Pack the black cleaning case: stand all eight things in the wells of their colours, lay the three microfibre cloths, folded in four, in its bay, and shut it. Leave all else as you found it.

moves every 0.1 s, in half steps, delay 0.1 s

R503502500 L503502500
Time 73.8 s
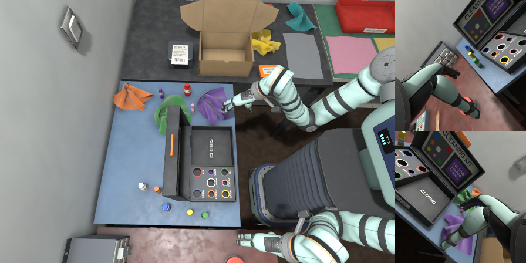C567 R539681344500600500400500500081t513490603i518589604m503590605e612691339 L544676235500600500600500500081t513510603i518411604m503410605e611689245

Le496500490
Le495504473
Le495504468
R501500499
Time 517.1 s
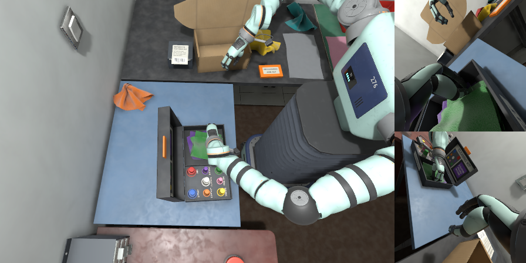C567 R536679395493600495419491443028t513519605i518560605m503559605e602631470 L516713333496597525517525405002t513468604i518453605m504454605e564640255

L501506499
hold
Lt499502501
hold
Lt499503501
L503504500
hold
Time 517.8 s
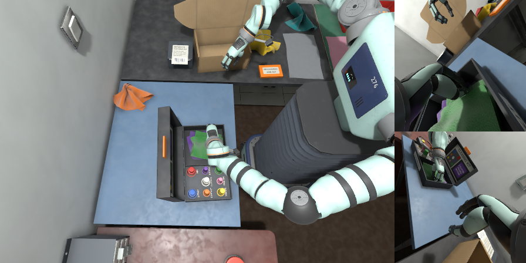C567 R536679395493600495419491443028t513519605i518560605m503559605e602631470 L516713333495597525517525405001t513467604i518453605m504454605e564641256

L506504500t499504501
L508504500
L510504498t499504501
L513504498
L517504500t501505501
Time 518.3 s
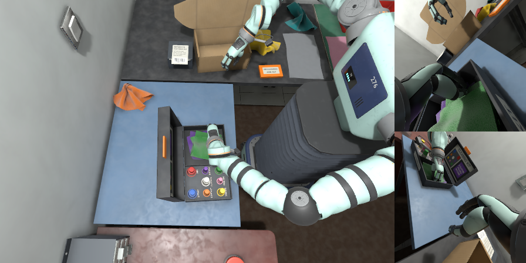C567 R536679395493600495419491443028t513519605i518560605m503559605e602631470 L517713333495597525517525405001t511467604i518453605m504454605e565640255

L518504498t503505501
L517504497
L516504498
L516504498t504504502
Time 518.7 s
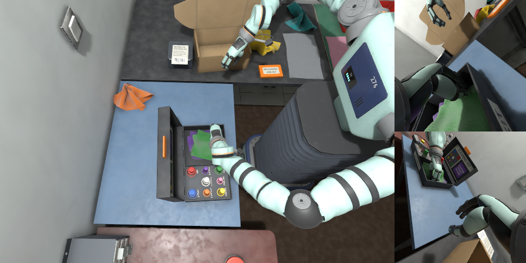C567 R536679395493600495419491443028t513519605i518560605m503559605e602631470 L520713333495597525517525405002t511468604i518453605m504454605e565640253

L516504498
L514504500
L510504498t503504501
L507504498
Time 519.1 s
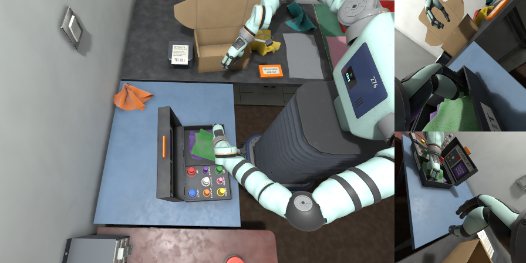C567 R536679395493600495419491443028t513519605i518560605m503559605e602631470 L522713333495597525517525405003t512468605i518453605m504454605e565639252

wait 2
Lt503503500
Lt503505500i500497500m500497500
L504502498t502507500i500496500m500496500
L504498498
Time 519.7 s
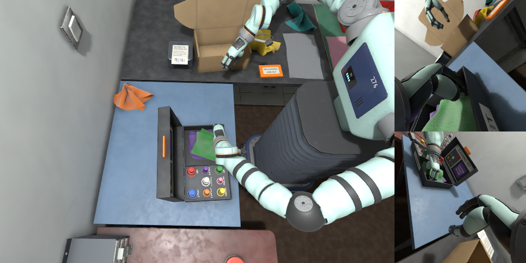C567 R536679395493600495419491443028t513519605i518560605m503559605e602631470 L522713333495597525517525405004t514469604i518453605m504453605e565639252

L503492497t501506501
L503486497t500504501
L501480499t499500500
L501476499t498497499
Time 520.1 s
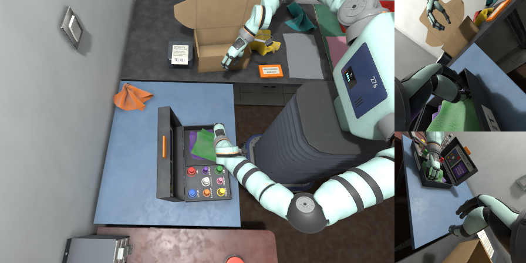C567 R536679395493600495419491443028t513519605i518560605m503559605e602631470 L523711333495597525517525405014t515476605i518449605m504450605e565637251

L500472497t498496499
L500468497499498499500
L501460499493494499500
L501450499489490497500
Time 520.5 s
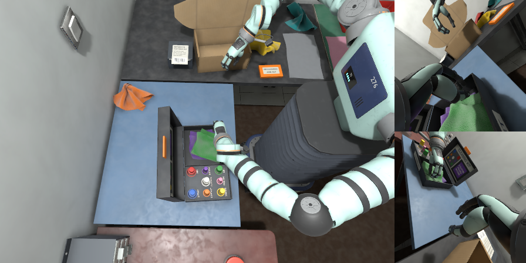C567 R536679395493600495419491443028t513519605i518560605m503559605e602631470 L522704332496597524518524405011t513473604i518449605m504450605e565631250

L503444500487488496500
L501442501486490497500
L500448500487490496500
L501458499489492497500
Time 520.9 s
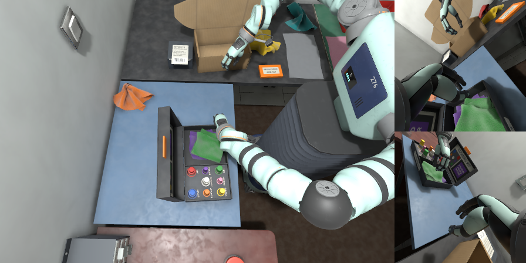C567 R536679395493600495419491443028t513519605i518560605m503559605e602631470 L522693332496599515526516405011t513472604i518449605m504450605e562611254

L501470499491494497500
L501482499
L501494499497498500500
L501500499
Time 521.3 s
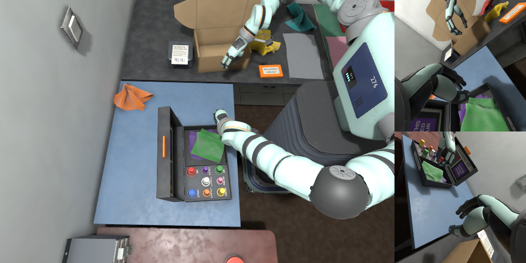C567 R536679395493600495419491443028t513519605i518560605m503559605e602631470 L522685332497600509531509405011t513472604i518449605m504450605e563600258

hold
hold
L504500501503500500500
L505494513507500501500
L506486534517496502500
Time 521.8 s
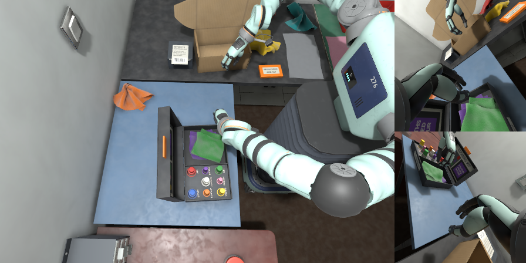C567 R536679395493600495419491443028t513519605i518560605m503559605e602631470 L522685332497600509531509406011t513472604i518449605m504450605e563600259

L508476552528490505500
L507464562537482508500
L504456562540474510500e500532483
L500452550538466509500e500544480
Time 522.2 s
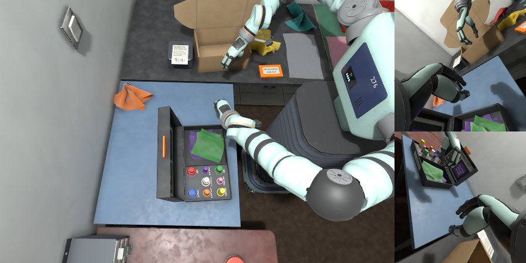C567 R536679395493600495419491443028t513519605i518560605m503559605e602631470 L523681342493597524536524410011t513472604i518449605m504450605e562603257

L496456530528458505500e502548474
L500468508517452500500e504548476
L508484486501454493500e507548476
L522500468487460488500e508546477
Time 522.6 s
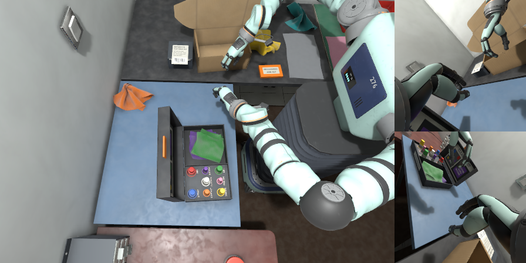C567 R536679395493600495419491443028t513519605i518560605m503559605e602631470 L522669352477588541561546435011t513472604i518449605m504450605e563612253

L536512460478470482500e509540479
L548518455473480479500e509534481
L554520455470490479500e508526486
L551518461471498481500e507522487
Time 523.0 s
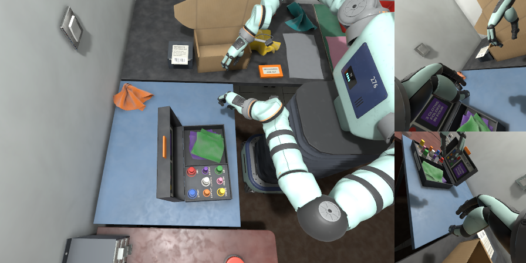C567 R536679395493600495419491443028t513519605i518560605m503559605e602631470 L527670344480594526578532446010t513472604i518449605m504450605e565621248

L542512468477502486500e505516491
L529506478484502490500e504508496
L515504490e501502499
Le499498501
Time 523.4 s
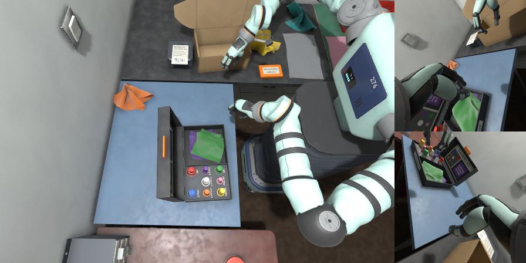C567 R536679395493600495419491443028t513519605i518560605m503559605e602631470 L538674336491599507582511444010t513472604i518449605m504450605e566626245

hold
hold
R500500497t500499500i500501500m500501500
R494504494500502500500t500497500i500503500m500503500
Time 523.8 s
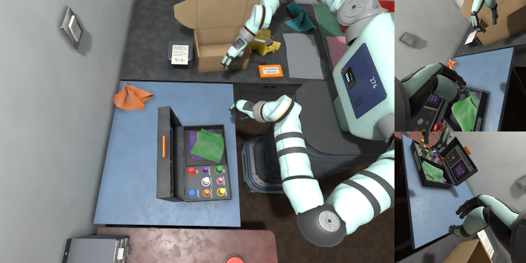C567 R536679395493600495419491443028t513519605i518560605m503559605e602631470 L539674335493600505582509443010t513472604i518449605m504450605e566626245

R486506492500504500500
R469510487500510500500
R453516480500514500500
R439520475501516501500
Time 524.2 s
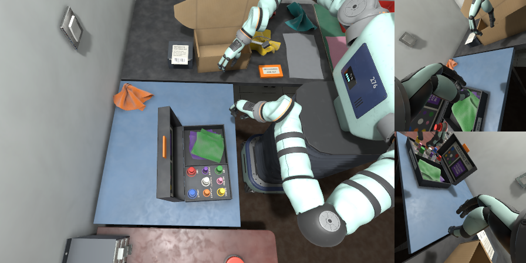C567 R532680394493600495416491446033t513517605i518563605m503562605e598634468 L539674335493600505582509443010t513472604i518449605m504450605e566626245

R431524470501520501500
R427522469501522501500
R426522468501522501500
R426522468500520503500
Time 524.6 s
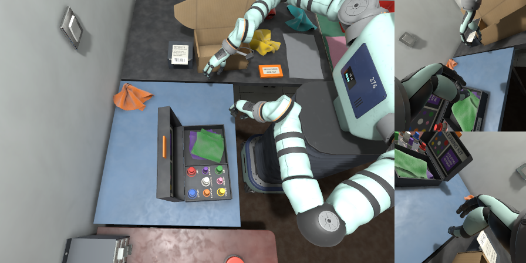C567 R519684388493600496410492457034t513516605i518563605m503562605e586643458 L539674335493600505582509443010t513472604i518449605m504450605e566626245

R427524469500520503500
R426524471500522503500
R429522470500522503500
R436520472500518503500
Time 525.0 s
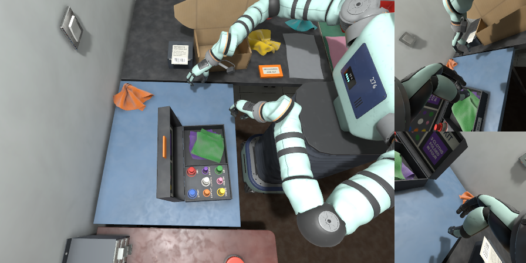C567 R499690381493600497404492473034t513516605i518563605m503562605e575649444 L539674335493600505582509443010t513472604i518449605m504450605e566626245

R447516477500514503500
R464512485501512501500
R480506492
R490502496500504503500
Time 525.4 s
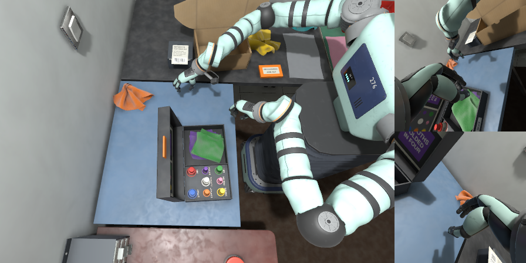C567 R487693376493600499401492485034t513516605i518563605m503562605e568651431 L539674335493600505582509443010t513472604i518449605m504450605e566626245

R499502499500502503500
hold
hold
hold
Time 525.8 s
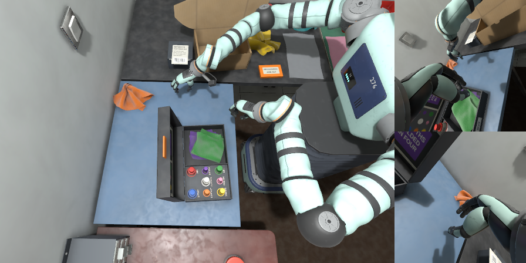C567 R486694375491600499401491486034t513516605i518563605m503562605e568651430 L539674335493600505582509443010t513472604i518449605m504450605e566626245

B504500500
B514500500
B526500500
B538500500
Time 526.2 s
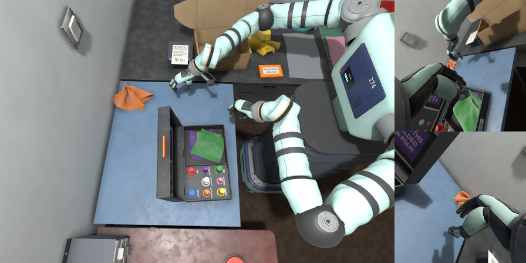C567 R483693375491600499401491486034t513516605i518563605m503562605e565651430 L536673335492600505582510443010t513472604i518449605m504450605e564626245

B546500500
B550500500
B549500500
B543500500
